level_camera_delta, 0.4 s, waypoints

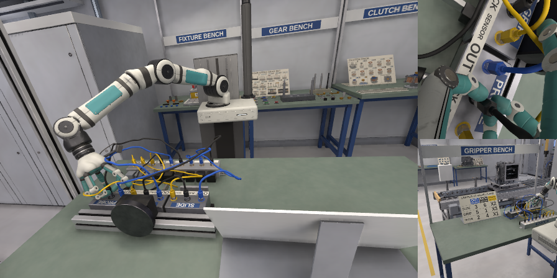R -371 389 504, 43 85 -30, -56 -1 -83, 8, tips 0 -12 132, 90 -29 145, 7 8 132, -5 13 132, -89 -29 145. Base. Camera 473, -4 41 91, 99 11 0

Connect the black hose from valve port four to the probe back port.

R495503504504501505492t500510492i499500501m494494493r503489493l500501500 B500500500
